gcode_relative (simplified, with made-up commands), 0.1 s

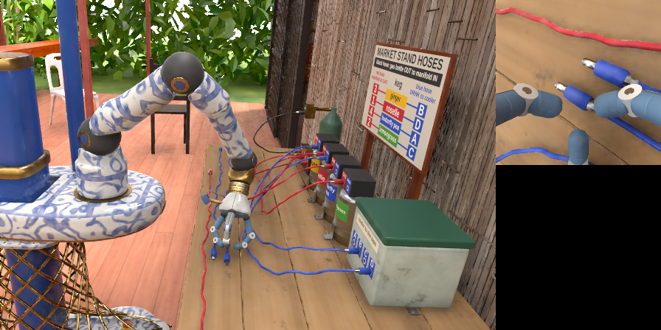R 431 -149 31, -14 -59 -79, 18 77 -61, 30, tips 0 -23 133, 20 11 133, -20 11 133. Base. Camera 404 -1018 606, 7 93 -36, 100 -4 7

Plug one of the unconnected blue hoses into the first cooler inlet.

G91 G1 X-0.1 Y-1.1 Z-3.8 A0.1 B0.0 C-3.2 S29.5
